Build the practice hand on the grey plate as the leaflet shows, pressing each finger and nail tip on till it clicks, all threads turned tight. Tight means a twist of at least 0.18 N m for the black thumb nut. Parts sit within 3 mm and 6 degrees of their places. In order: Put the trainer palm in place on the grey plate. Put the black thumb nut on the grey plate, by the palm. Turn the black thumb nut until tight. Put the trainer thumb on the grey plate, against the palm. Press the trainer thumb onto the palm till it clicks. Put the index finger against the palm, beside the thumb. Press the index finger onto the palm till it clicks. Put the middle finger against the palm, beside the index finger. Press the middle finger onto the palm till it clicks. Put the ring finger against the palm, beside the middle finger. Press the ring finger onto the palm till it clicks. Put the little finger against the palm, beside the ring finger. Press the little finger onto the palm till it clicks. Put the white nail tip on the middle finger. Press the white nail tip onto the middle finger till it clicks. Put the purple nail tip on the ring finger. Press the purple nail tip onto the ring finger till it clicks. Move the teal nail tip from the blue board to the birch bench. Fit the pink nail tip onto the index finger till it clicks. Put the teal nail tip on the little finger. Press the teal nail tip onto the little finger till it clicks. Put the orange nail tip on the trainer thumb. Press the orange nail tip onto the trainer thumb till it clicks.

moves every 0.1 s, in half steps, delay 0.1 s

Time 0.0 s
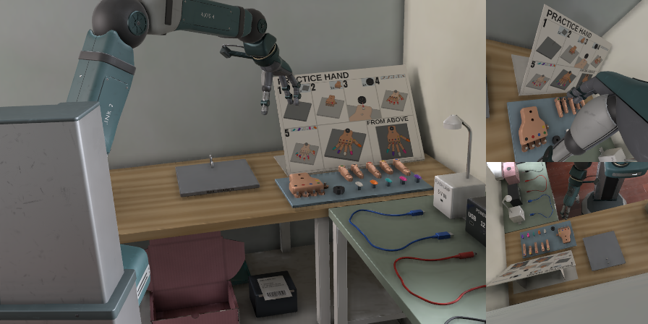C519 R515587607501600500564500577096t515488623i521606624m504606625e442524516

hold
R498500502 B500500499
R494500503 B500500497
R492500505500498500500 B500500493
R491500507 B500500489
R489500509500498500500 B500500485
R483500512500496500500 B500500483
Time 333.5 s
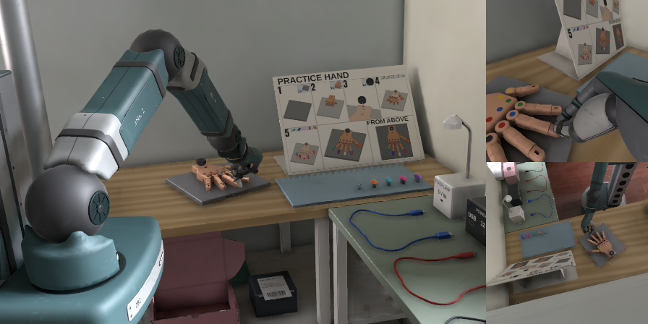C519 R487638622469582548585502552000t515538624i517552626m506543574e456540516

Ri500504500
Ri500504500
R498500498i499505500
R498500500i499505500
Ri499504500
R498500502i499504500
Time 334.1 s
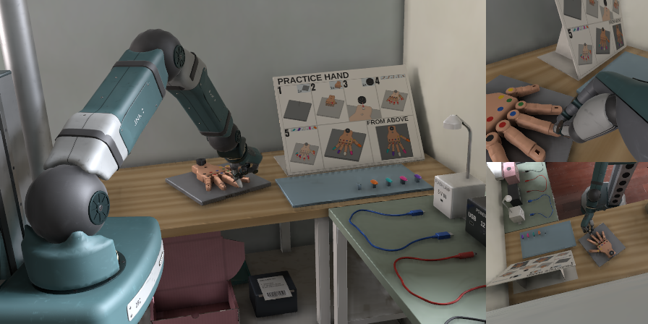C519 R487638622469582548585502552000t515538624i517552626m506543574e456540516

Ri499504500
Ri499504500
R500500500t501500500i499504500
Ri500504500
Ri499504500
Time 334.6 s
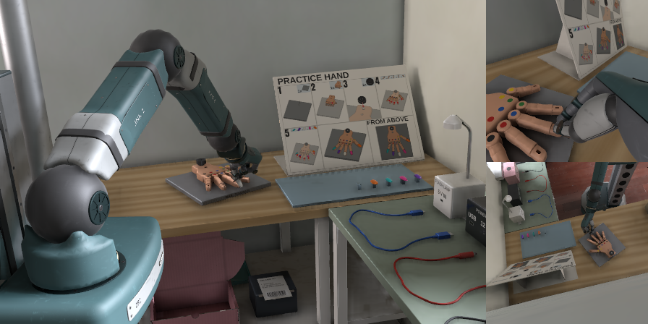C519 R486638622468582548585502552000t515537625i517551626m506543574e456540516

Ri499505500
Ri499505500
Ri500505500
Ri500504500
Ri500504500
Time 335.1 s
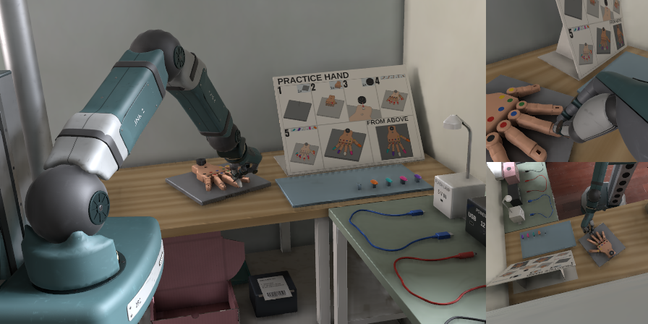C519 R486638622468582548585502552000t515537625i517552626m506543574e456540516

Ri499504500
Ri499505500
Ri499505500
Ri500505500
Ri500504500
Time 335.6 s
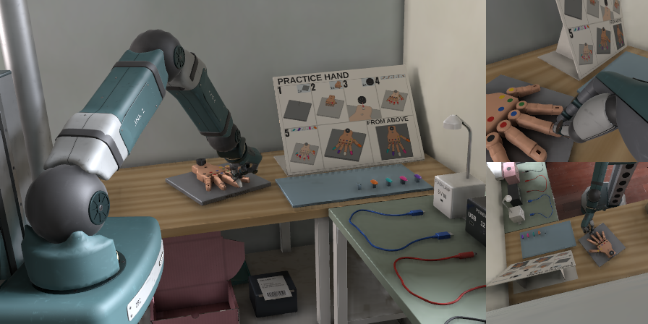C519 R486638622468582548585502552000t515537625i517552626m506543574e456540516

Ri500504500
Ri499504500
Ri499505500
Ri499505500
Ri500505500
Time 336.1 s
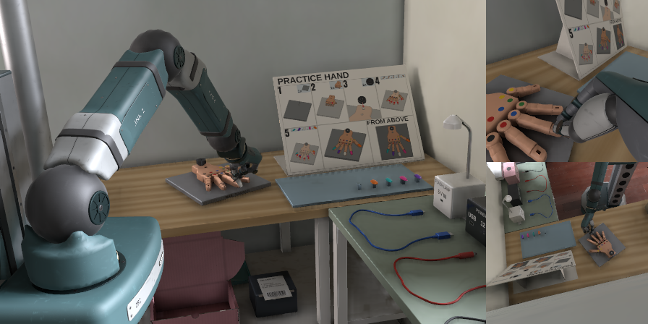C519 R486638622469582548585502552000t515537625i517552626m506543574e456540516

Ri500504500
Ri500504500
Ri499504500
Ri499505500
Ri499505500
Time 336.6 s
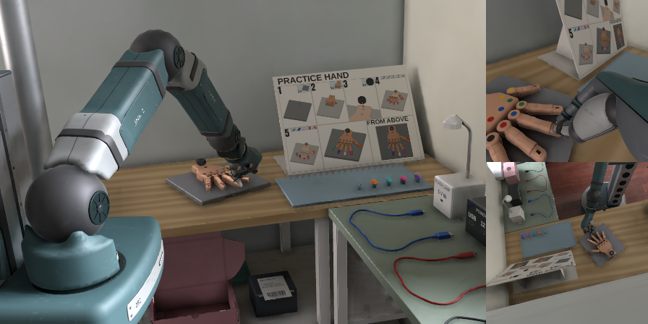C519 R486638622469582548585502552000t515537625i517551626m506543574e456540516

Ri500505500
Ri500504500
Ri500504500
Ri499504500
Ri499505500
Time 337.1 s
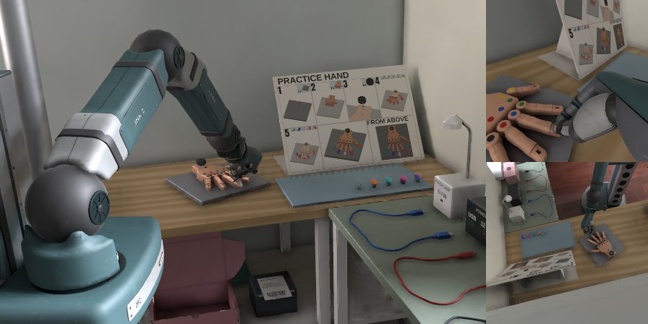C519 R486638622468582548585502552000t515537625i517551626m506543574e456540516

Ri499505500
Ri500505500
Ri500504500
Ri500504500
Ri499504500
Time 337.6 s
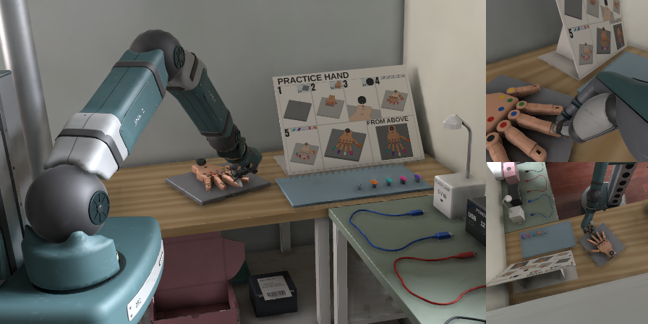C519 R486638622469582548585502552000t515537625i517551626m506543574e456540516

Ri499505500
Ri499505500
Ri500505500
Ri500504500
Ri500504500
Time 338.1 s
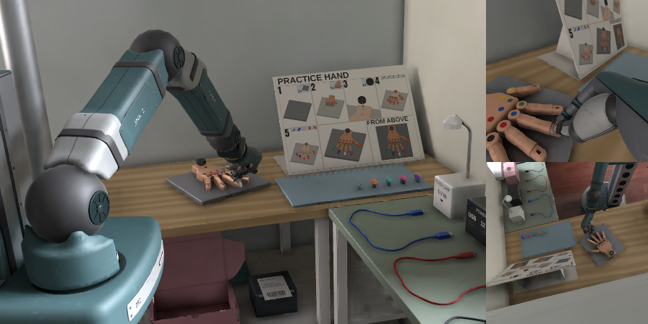C519 R486638622468582548585502552000t515537625i517552626m506543574e456540516

Ri499504500
Ri499505500
Ri499505500
Ri500505500
Ri500504500
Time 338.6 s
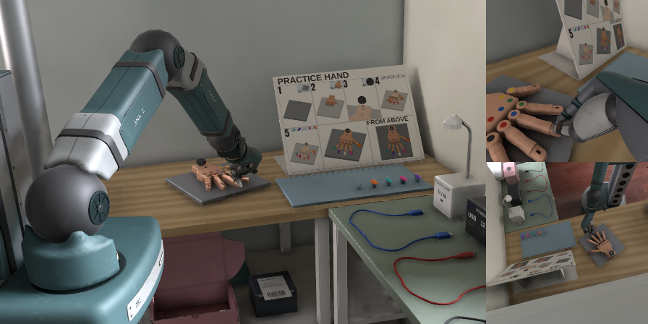C519 R486638622468582548585502552000t515537625i517552626m506543574e456540516

Ri500504500
Ri499504500
Ri499505500
Ri499505500
Ri500505500
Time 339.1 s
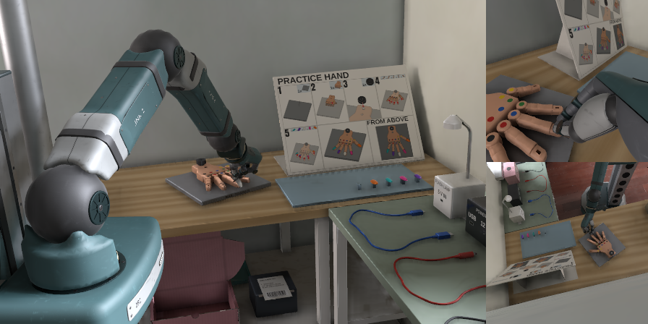C519 R486638622468582548585502552000t515537625i517552626m506543574e456540516

Ri500504500
Ri500504500
Ri499504500
Ri499505500
Ri499505500
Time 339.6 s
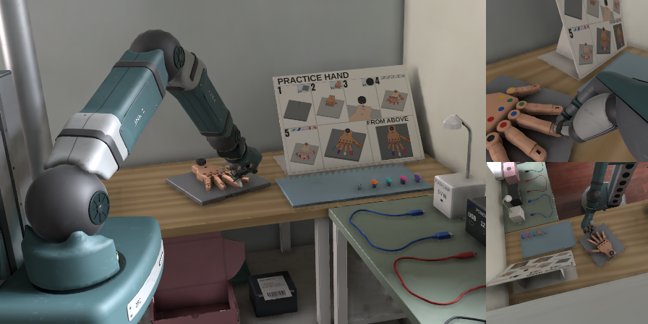C519 R486638622468582548585502552000t515537625i517551626m506543574e456540516

Ri500505500
Ri500504500
Ri500504500
R498502500i499504500
R498502502i499505500
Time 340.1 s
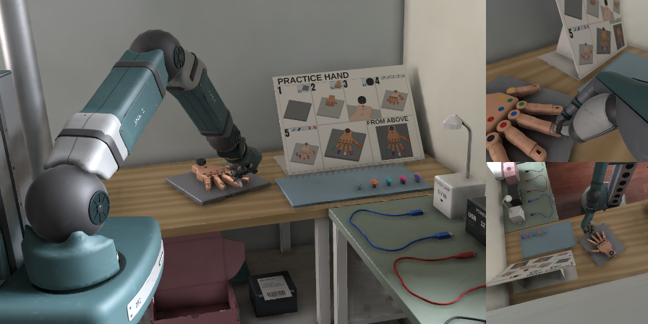C519 R486638622468582548585502552000t515537625i517551626m506543574e456540516

R498502502500500500500i499505500
Ri499506500
R498502502i499506499
Ri499507498
Rt499500500i499505498
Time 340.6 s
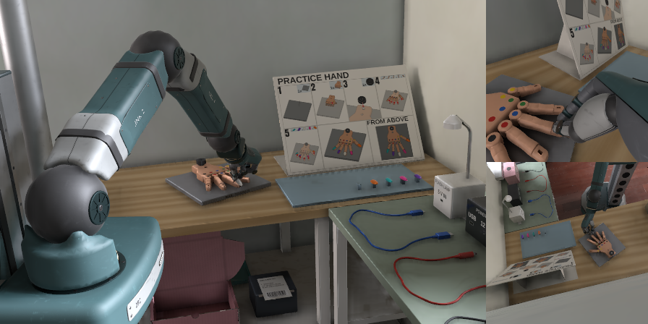C519 R486638623468582548585502553000t516537625i516555625m506543574e456540516

Ri500502501
Ri500499502
Ri500498501
hold
Ri500495500
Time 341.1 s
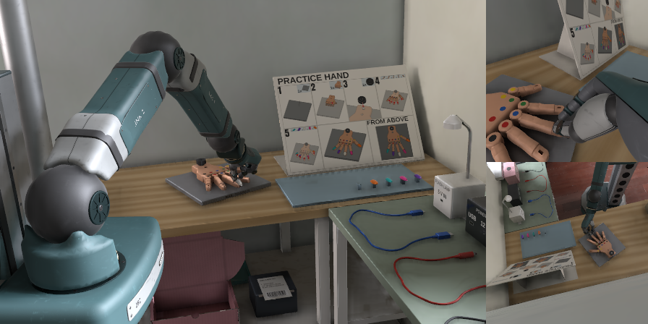C519 R486638623468582548585502553000t515537625i516557626m506543574e456540516

Rt500503499i501496499m500500499
Rt500504499i501496498m500500497
Rt500506499i501495498
Rt500507499i500497499m500500497
hold
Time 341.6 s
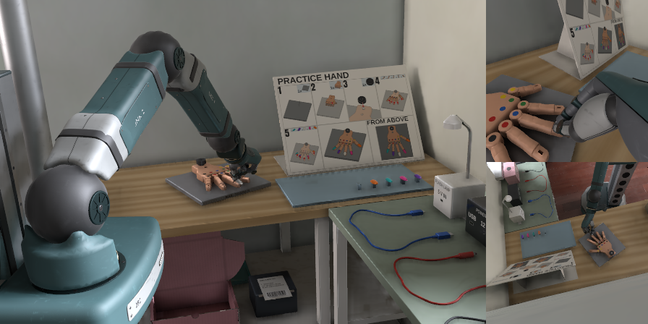C519 R486638623468582548585502553000t515539625i517550625m506543571e456540516

Rt500506499i500499500
Rt500505499i500500501m500500501
Rt500506499i500499500m500500502
Rt500507499i501496499m500500501
hold
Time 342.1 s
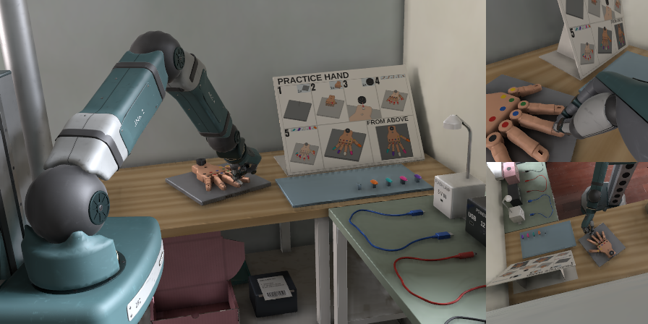C519 R486638623468582548585502553000t516541625i517552626m506543572e456540516

Rt500505499i501496499m500500499
Ri500496499
Rt500504498m499500500
Rm500500501
hold
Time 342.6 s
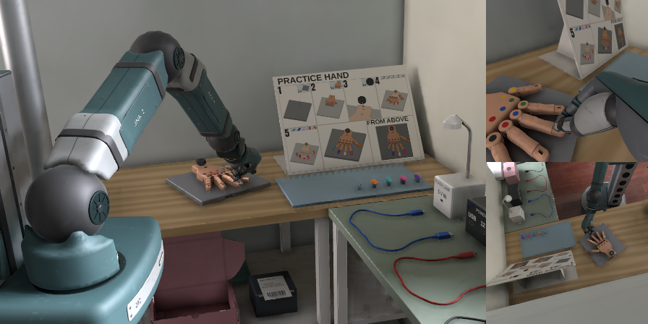C519 R486638623468582548585502553000t516541625i516552626m506543571e456540516

Rt500505499
Ri501495499m500500499
hold
Ri501496499
Rt500504498
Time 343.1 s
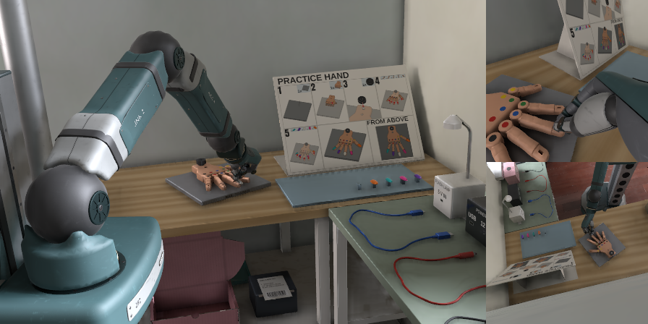C519 R486638623468582548585502553000t516541625i517553626m506543571e456540516

hold
Ri500496499
hold
hold
Ri501496499m500500499
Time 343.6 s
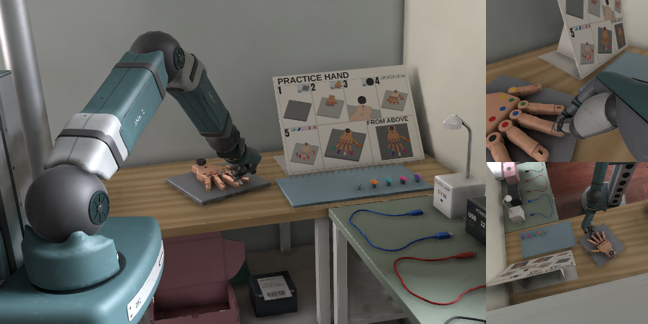C519 R486638623468582548585502553000t516541625i517552626m506543570e456540516

hold
hold
Rm500500499
hold
hold
Ri501497499
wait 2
Rt500503499i500499500
Rt499502499i499501500m500500502
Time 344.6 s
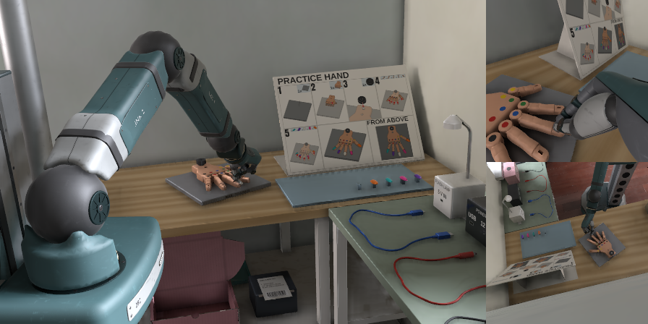C519 R486638623468582548585502553000t516540625i518551626m506543569e456540516

Ri500500499
Rt500504498i500498499
Rt500503499i500501500
Rt500503499m500500501
Rt500504499i500501500
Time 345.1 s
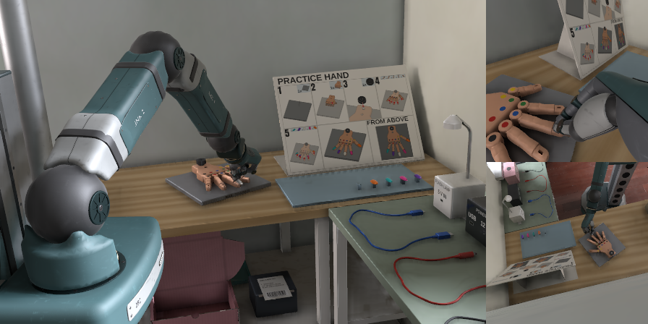C519 R486638623468582548585502553000t515539625i517550625m506543571e456540516

R500494498
R502488496m500500501
R507480489t500505499i499500500
R513476485
R516476479498502498500i500499500
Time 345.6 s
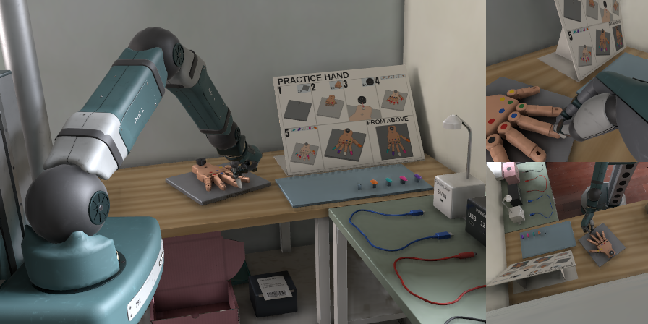C519 R487635621469582548585502552000t515540625i517551626m506543573e456537514

R518478476t501507499i501497499m500500499
R513486483500500498500i501495499m500500498
R505494492500500498500m500500497
Ri500495499
Rt500504499i500497499m500500499
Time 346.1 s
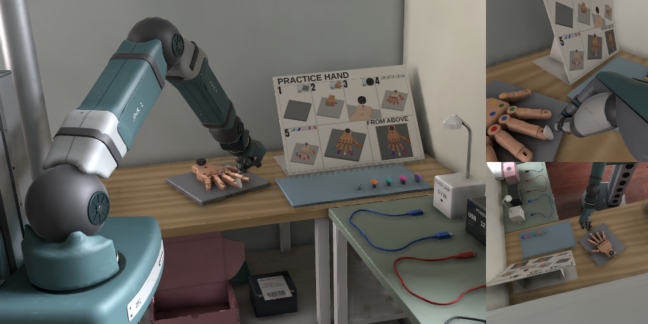C519 R490632618470583548586501552000t515541625i517551626m506543570e457534512

Rt500505498m500500501
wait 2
Ri501495498m500500499
R498502502
R493512509500500502500i501496499
R489520513
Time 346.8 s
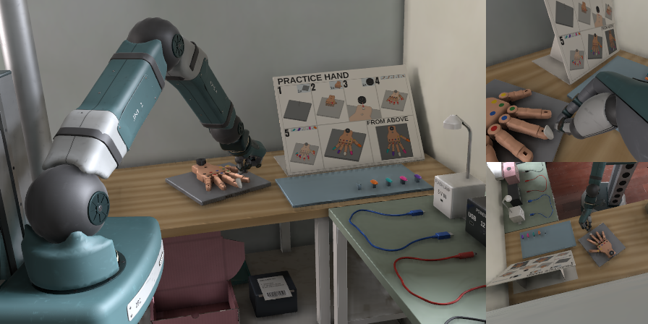C519 R489633618470583547586502552000t515542625i517553626m506543570e457535513

R489522513
R491518511502500500500
R493512507t501503499
R496506504500500500500
R498502502i501497499
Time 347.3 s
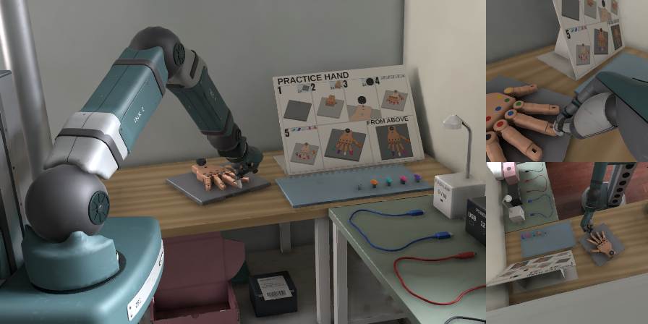C519 R487637621469582548585502552000t515541625i517552626m506543570e456538515

R498502500500500500500
Rt500504498
R500500500t500502499i499500500m500500501
Ri499501500m500500502
Rt500504498i500499499
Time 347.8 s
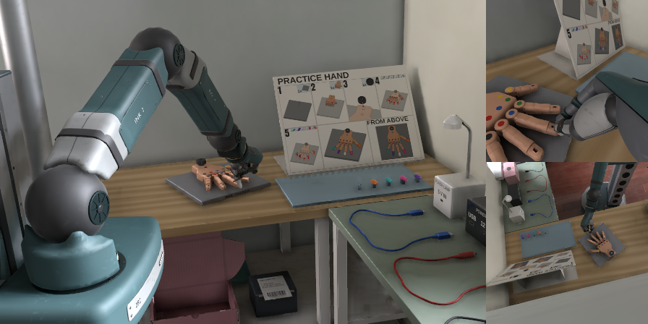C519 R487637621469582548585502552000t515540625i517552626m506543571e456539515

Rt501505498m500501500
R500502500t500504499i501500500m500500499
Rt500504499i500501500m500500499
R500502500m500500501
R498502502t501503499i500502500
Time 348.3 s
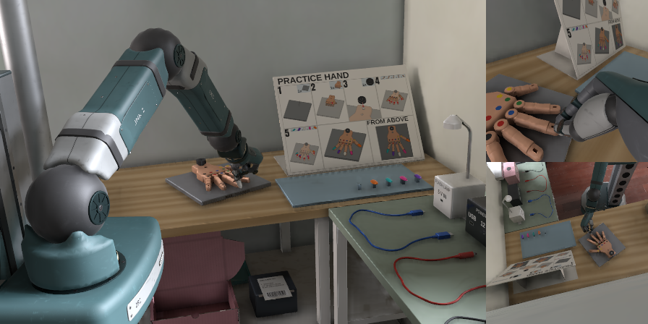C519 R487638621469582548585502552000t514539624i518550625m506543571e456539515

hold
Rm500500501
Rt500503499
hold
hold
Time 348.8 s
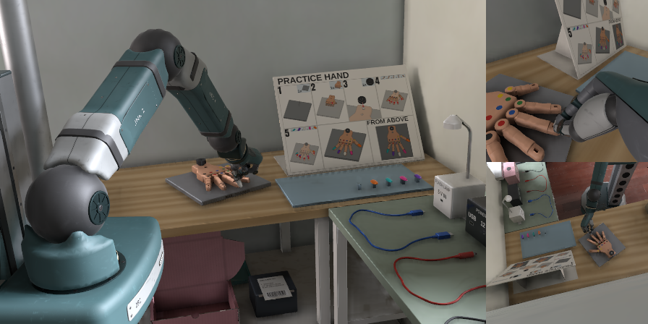C519 R487638621469582548585502552000t515539624i518550625m506544572e456539516

hold
hold
R498500500
hold
hold
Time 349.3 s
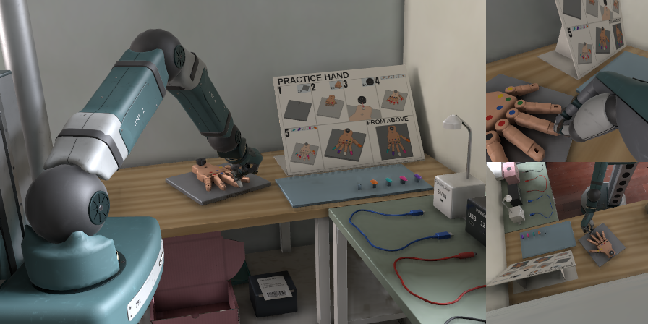C519 R487638622469582548585502552000t515539624i518550625m506544572e456539516

hold
hold
hold
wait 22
Ri500502500
hold
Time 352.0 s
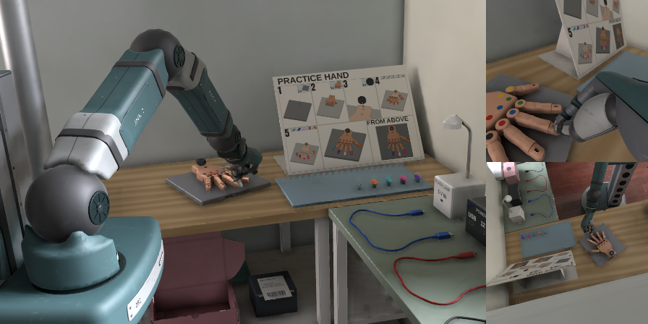C519 R487638622469582548585502552000t515539624i518550625m506544572e456539516

hold
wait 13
Rt500502498i500503500
hold
hold
R502500502t500503499i500502500m500500499
